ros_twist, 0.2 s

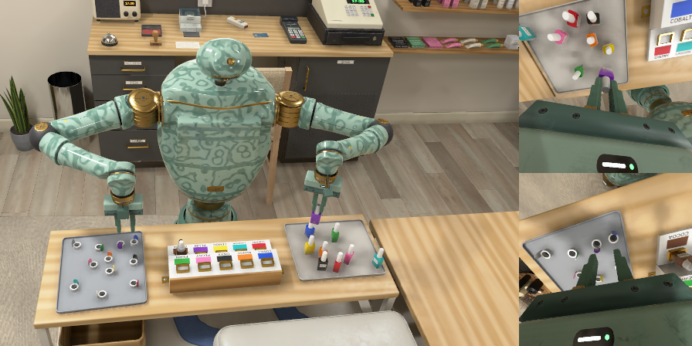R 368 -285 88, 1 0 -100, 1 100 0, 30. L 397 312 172, 0 0 -100, -37 -93 0, 14. Base. Camera 1553 -163 1268, -76 18 -62, 15 98 9

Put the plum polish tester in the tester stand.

right_twist: {linear: {x: -0.026, y: -0.066, z: -0.113}, angular: {x: 0.01, y: 0.01, z: -0.14}}
right_gripper: {position: 0.030}
left_twist: {linear: {x: 0.026, y: -0.240, z: -0.029}, angular: {x: 0.03, y: -0.02, z: 0.30}}
left_gripper: {position: 0.000}
cmd_vel: {linear: {x: 0.000, y: 0.000}, angular: {z: 0.00}}
